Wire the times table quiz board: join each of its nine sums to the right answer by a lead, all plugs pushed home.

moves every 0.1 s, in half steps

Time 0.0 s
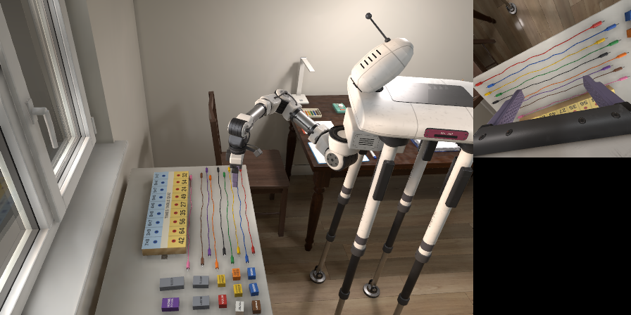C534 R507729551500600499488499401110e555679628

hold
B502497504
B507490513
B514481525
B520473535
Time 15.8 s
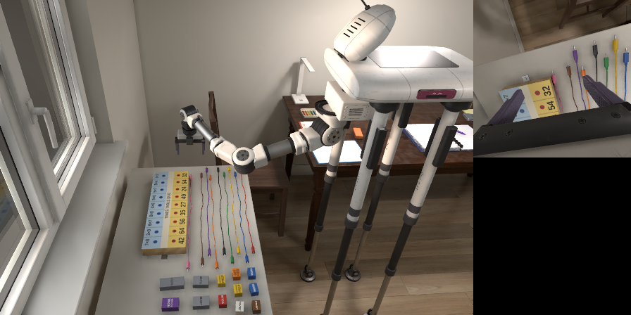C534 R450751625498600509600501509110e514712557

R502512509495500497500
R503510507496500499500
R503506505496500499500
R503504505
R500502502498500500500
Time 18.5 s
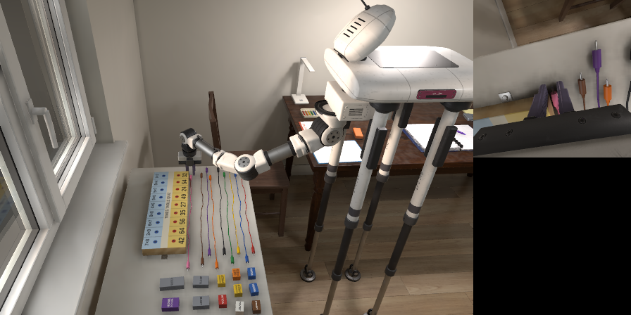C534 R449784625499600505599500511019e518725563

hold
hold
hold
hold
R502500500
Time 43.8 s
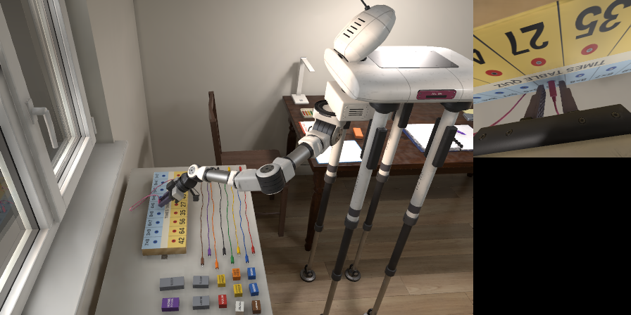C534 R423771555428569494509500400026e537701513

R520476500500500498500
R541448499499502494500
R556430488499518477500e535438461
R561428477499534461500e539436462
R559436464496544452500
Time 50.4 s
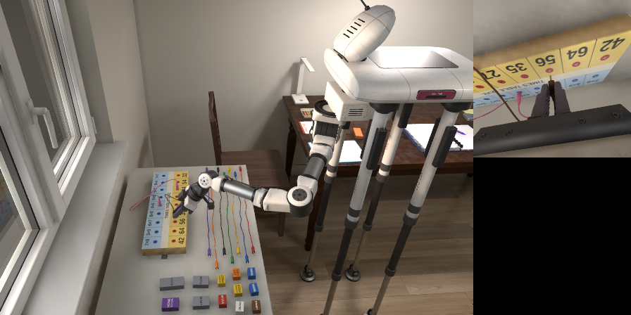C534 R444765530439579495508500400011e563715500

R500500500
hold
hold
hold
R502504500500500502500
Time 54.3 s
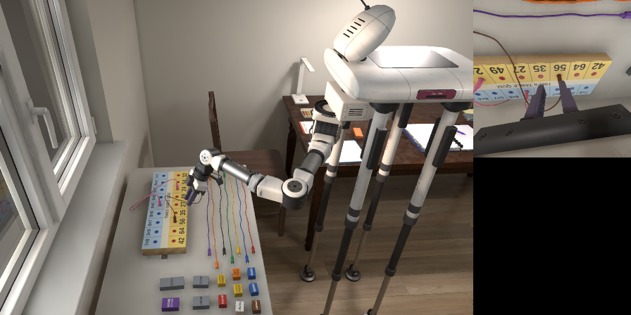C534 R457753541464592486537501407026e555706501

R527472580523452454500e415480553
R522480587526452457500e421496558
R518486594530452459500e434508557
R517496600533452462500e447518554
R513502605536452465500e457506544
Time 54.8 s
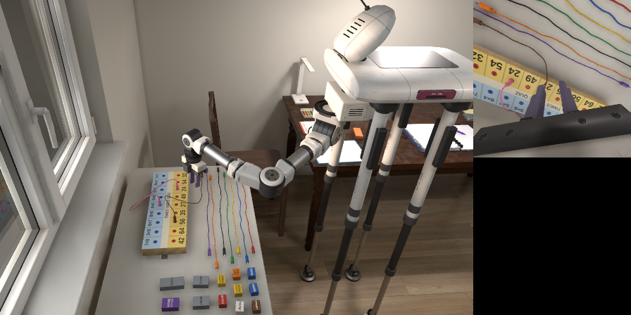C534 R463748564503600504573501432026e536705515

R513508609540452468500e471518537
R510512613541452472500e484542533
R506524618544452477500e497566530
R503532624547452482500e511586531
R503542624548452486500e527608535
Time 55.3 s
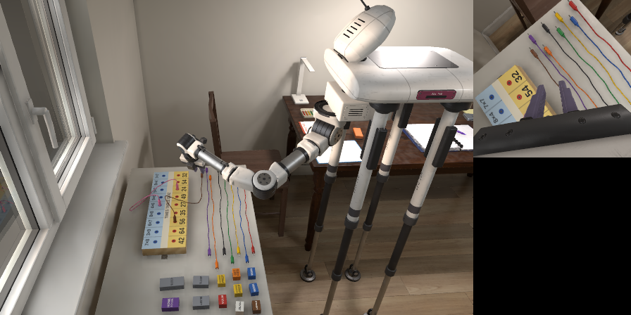C534 R464753594515588545595500470026e533718524

R501552623547454490500e541616536
R499570613546456496500e555618537
R499578596543458499500e565612537
R498576565531470501500
R498564534518482502500
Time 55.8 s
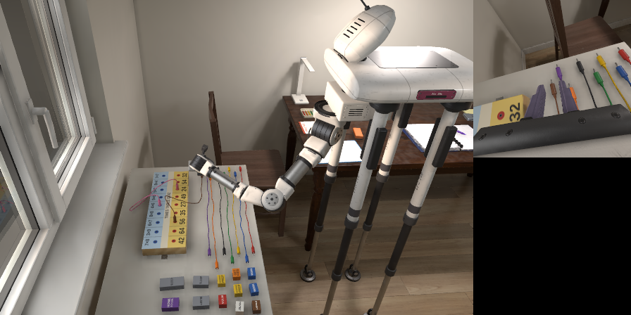C534 R464771620496564577600499506026e545745534

R499540512
R499516504
R498502500500500502500
hold
R500502500500500500492
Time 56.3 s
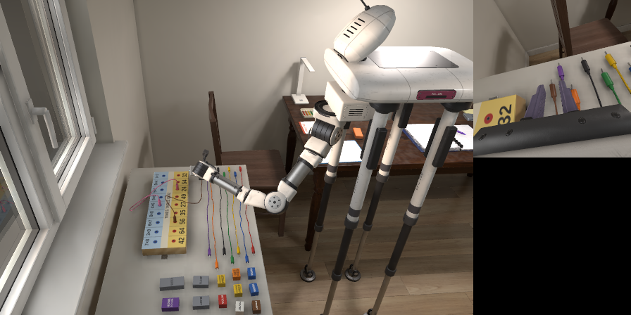C534 R464776622493562578600500509026e548749536

R497510503500498500500
R496522509
R495528511
R496526507
R497520503500498500500
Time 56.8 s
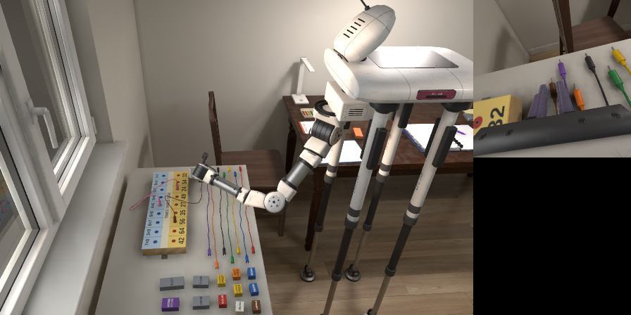C534 R463781624492562578600500510018e548750538

R500516500
R500510500
hold
hold
R500500500500500500482
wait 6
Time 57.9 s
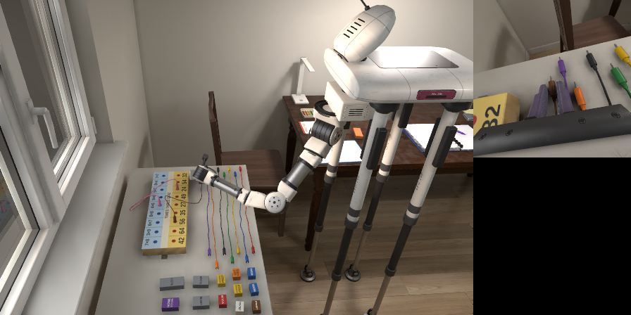C534 R463783624492562578599500511018e549751539

hold
hold
hold
hold
hold
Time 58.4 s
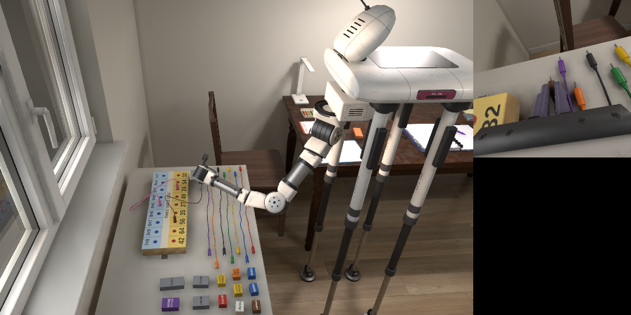C534 R463783624492562578599500511011e549751539

R494466488e493484484
R489430475500502502500e483468474
R483398457494508501500e465444465
R482382451488514499500e448424466
R479372446482520498500e437406470
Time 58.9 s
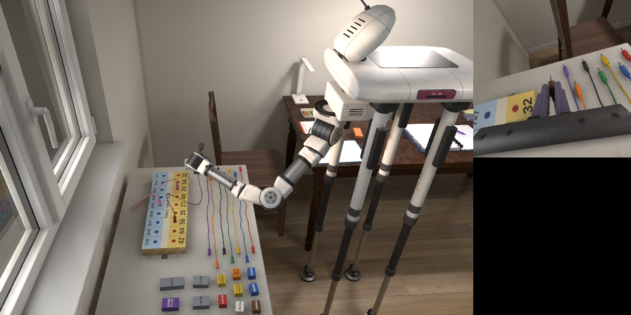C534 R459761615497566575600500504011e542741532

R478372442480524500500e433394477
R475374439479528502500e433386489
R472376434477528503500e437378498
R466378431474530505500e440374511
R463382428472534506500e443370526
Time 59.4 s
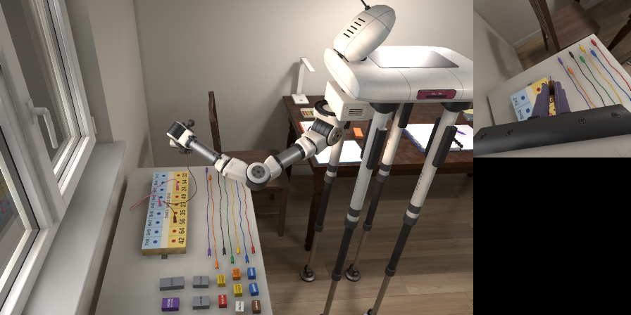C534 R452728598513580558598501478011e526710530

R460386423467538509500e448364540
R461388418464542513500
R469396409463548518500e482334533
R476408405460552522500e505342524
R476426396461552528500e511388513
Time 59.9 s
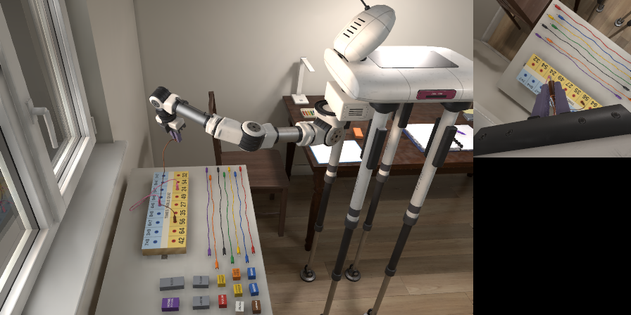C534 R445700575517596523580501440011e518672539

R469450401464552531500e514438503
R451478397465552535500e513466489
R435498397469552538500e515484479
R424522399475550539500e518500467
R420542400479548540500e518524455
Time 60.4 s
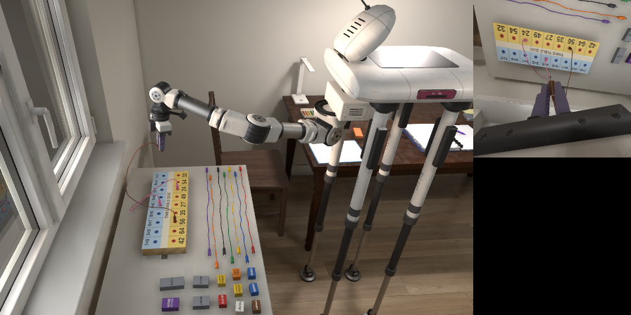C534 R430697549489599495544500410011e522662536

R424562401483544541500e524550438
R433578403487540540500e533564427
R454594404491534539500e550574413
R473606408494530538500e561584409
R492614414497524534500e571590413
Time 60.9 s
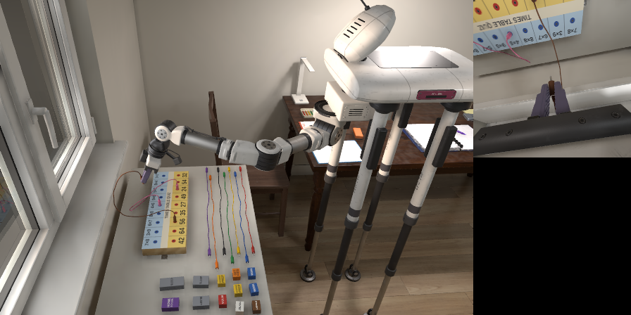C534 R418719524455589493513499401011e531678518

R505622421499516531500e574596426
R516624428500508529500e573594438
R525626434499502524500e570590452
R531624441e560582470
R536620449e547570484
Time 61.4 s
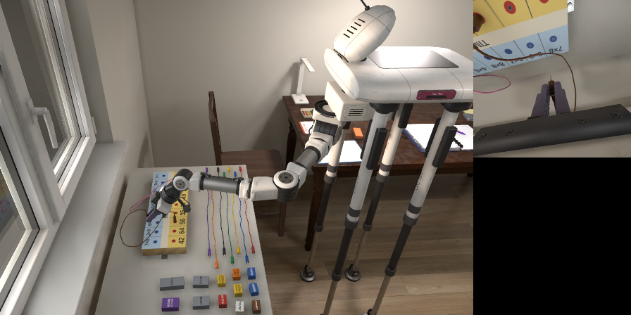C534 R424751506439579495508500400011e549701504

R533602464e537554492
R528576477e526540495
R516540491e517520498
R505514497e506506499
hold
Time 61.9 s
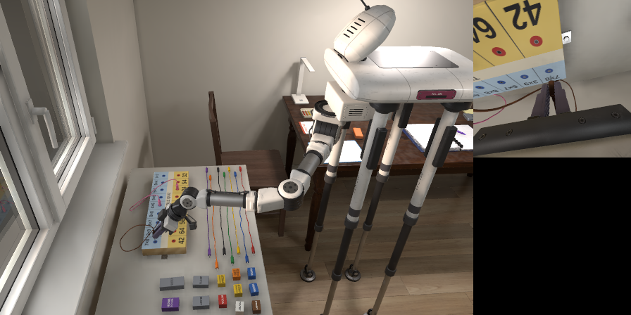C534 R429765501439579495508500400011e554710503

hold
hold
R500504502502500502500
R502508502
R502512502
R500512500
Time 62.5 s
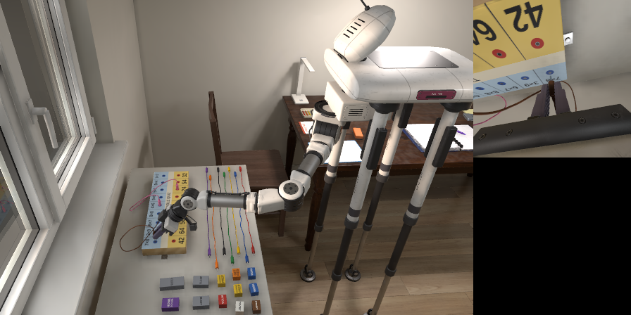C534 R429766502438578495508500400011e555711503

R500512500
R500512500
R500512500
R500512500
R500514500
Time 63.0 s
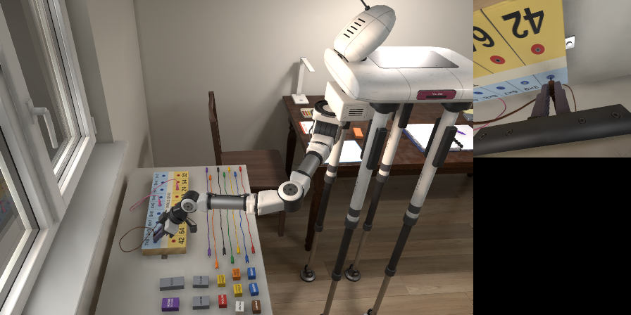C534 R429769502438578495509500400011e555713503

R500516500500500500500
R500520500
R500518500
R500522500
R500524500
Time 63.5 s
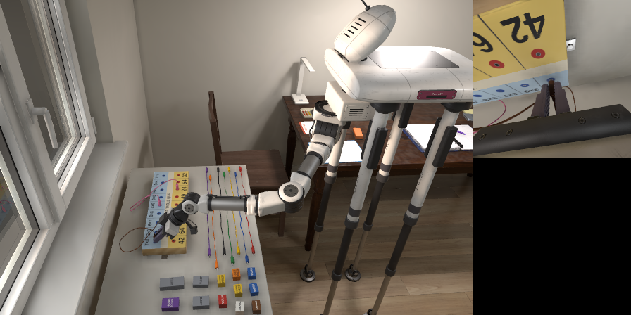C534 R429771502437577495508500400011e555714504

R500520500
R500510500
R500502500
R500498500e496490499
hold
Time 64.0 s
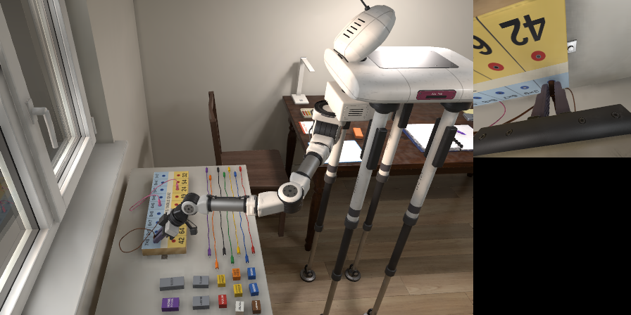C534 R429772502438578495509500400011e555714504

hold
hold
R502498500500500500515
hold
hold
hold
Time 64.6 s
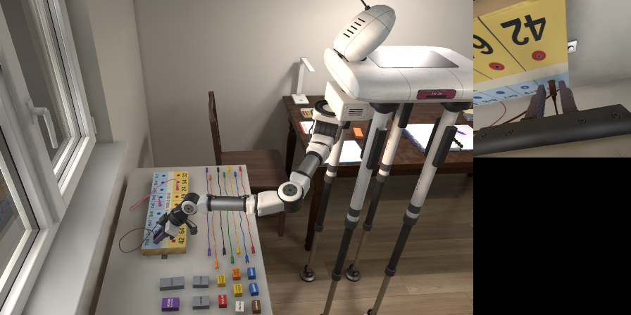C534 R429771502438578495509500400026e555713504

R500500500
hold
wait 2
R520472504
R541444511500496498500
R557426529502482482500e520450474
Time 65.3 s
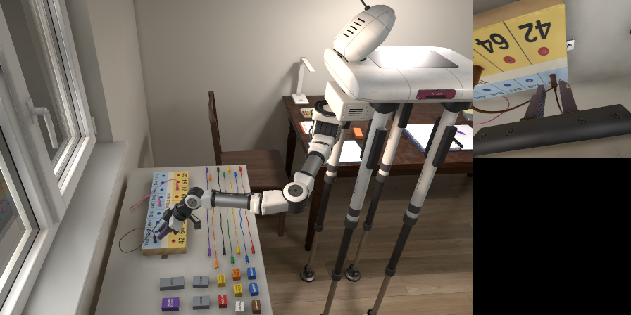C534 R434764503439579494511501401026e559711501

R562428551506466462500e482428490
R557438574510454453500e448426511
R552452589515450450500e434442528
R548464607519452451500e427460541
R546472617523452452500e426472549
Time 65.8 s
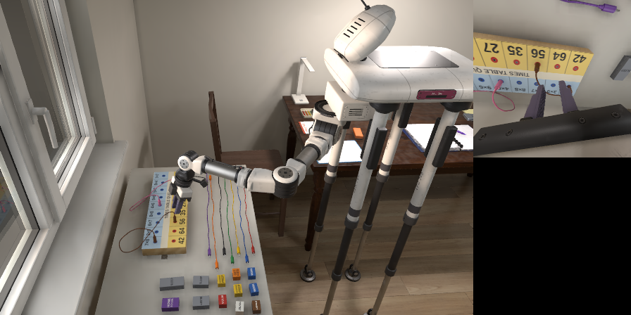C534 R447751523475596488546501411026e548696504

R543482630528452455500e431490552
R541488638530450459500e442504551
R540496644533452462500e453520547
R538500644534456467500e462532543
R533508645535458471500e473542537
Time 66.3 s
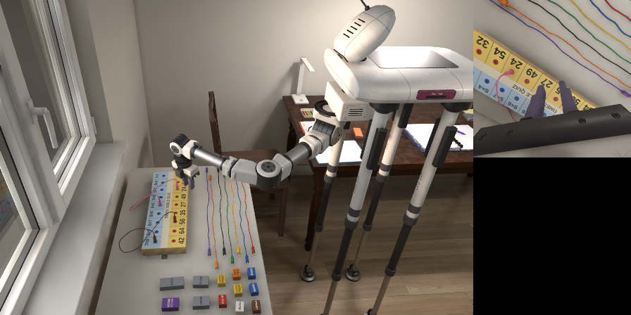C534 R458748562511598516581500442026e534698516

R531512644536460475500e482554533
R530518642537460480500e492562527
R528522641537462482500e501568525
R526528641536464485500e509574523
R524532639537464490500e516578522
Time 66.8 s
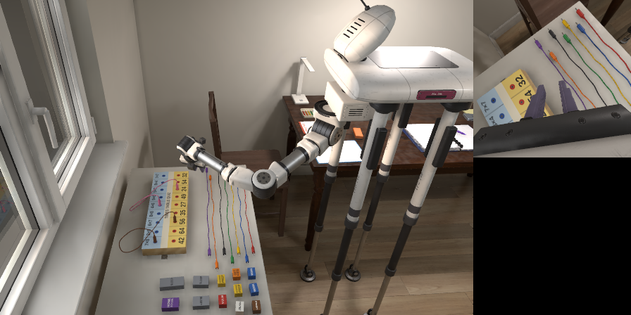C534 R464754599514585550596500473026e532714523

R525540637537464492500
R524546632538466494500
R520558623538466496500e542598532
R514568610535468500500e548594533
R512570576524476501500
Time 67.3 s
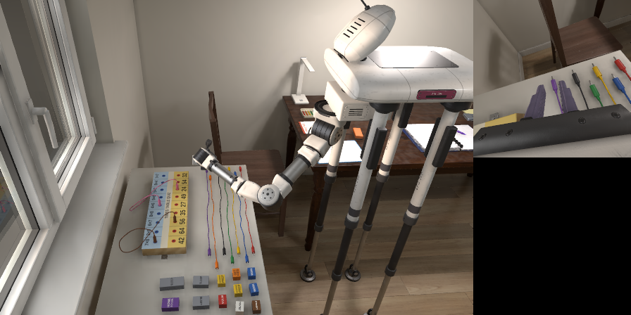C534 R469769630498565576600500502026e540737531

R506562544516484502500
R500538516
hold
R500502500
hold
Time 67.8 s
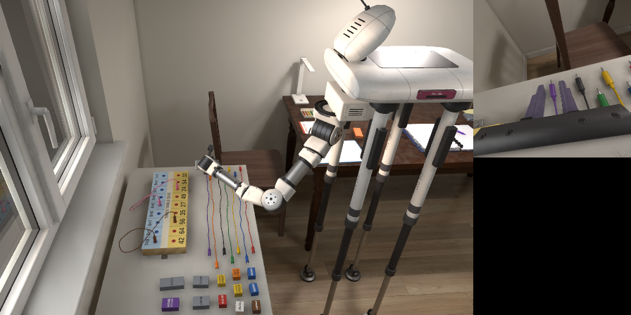C534 R469776634494562579600500507026e545745534

hold
hold
R497510505500498500492
R494522509
R494528509
R497526505500498500500
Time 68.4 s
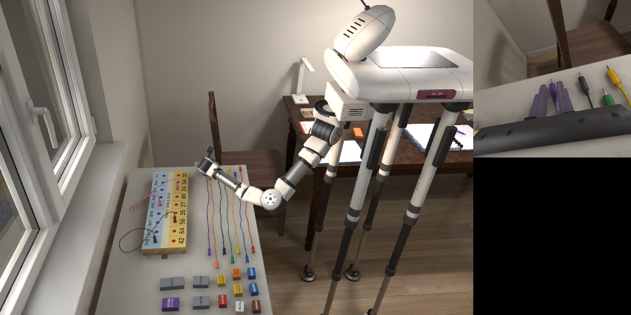C534 R468780635494562579600500508018e545746536

R497520503
R500516502
hold
hold
R498500500
R500500500500500500482
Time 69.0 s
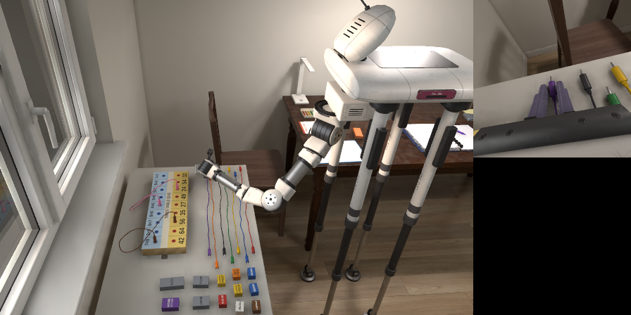C534 R468783636493562579600500509018e546748537

R500500500
hold
hold
hold
hold
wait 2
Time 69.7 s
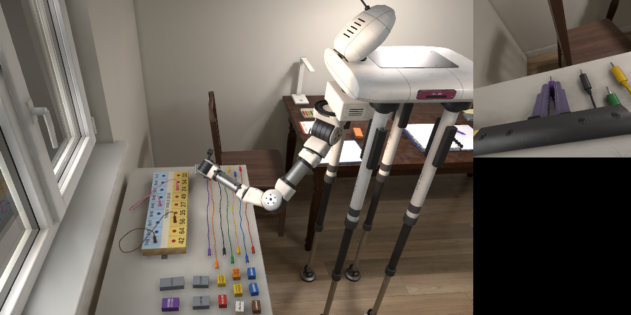C534 R468783636493562579600500509011e546748537

R497470497498504500500e484478490
R492440492492508500500
R480420479477522501500
R470418469463536502500
R461422463456544505500
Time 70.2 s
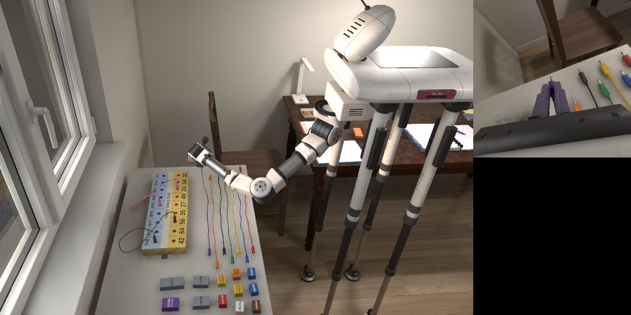C534 R463766631506575566599501490011e533733536

R461436463453546508500
R459450462454546512500e426384547
R459460462456546515500
R460466460457546519500
R462474461458546523500
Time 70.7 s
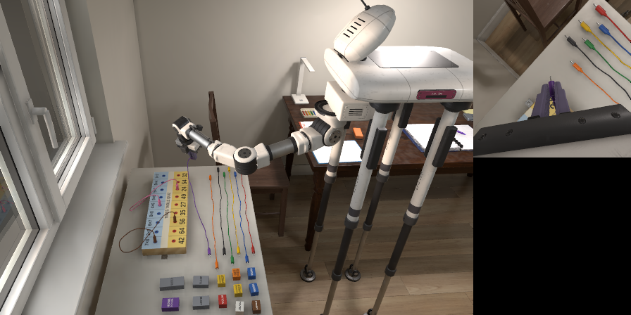C534 R453754620514596526586500450011e515705548

R464480461461546528500
R464486461462546531500
R467492462466546533500e494458501
R467496462469546536500e502460482
R472502461473546537500
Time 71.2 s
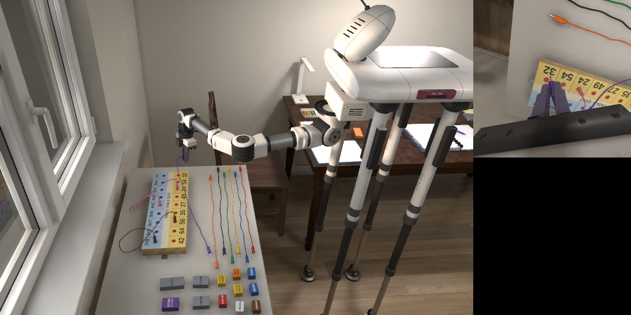C534 R445751611493600495561500421011e512693550

R474508461477546540500
R476516462480546543500
R478522462482544543500
R480534463487544542500e530508437
R485544468491542541500e535514436
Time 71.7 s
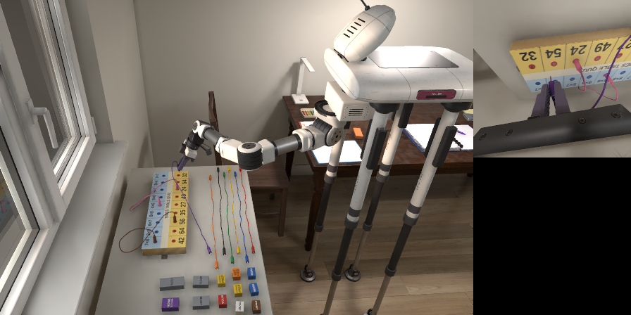C534 R438757600449585489520499402011e518692536

R491550477495530530500
R496548489500518516500
R497530495500508508500
R498512498
hold
